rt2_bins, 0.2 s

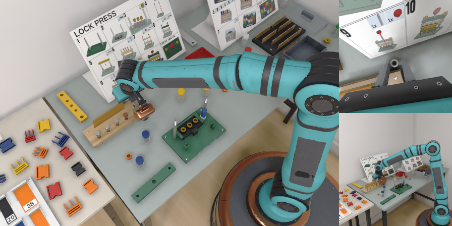R 765 29 23, 30 -15 -94, -43 -90 0, 33. Camera 304 525 949, 26 -47 -84, -88 -48 0

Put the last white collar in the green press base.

0 128 128 127 128 128 128 179
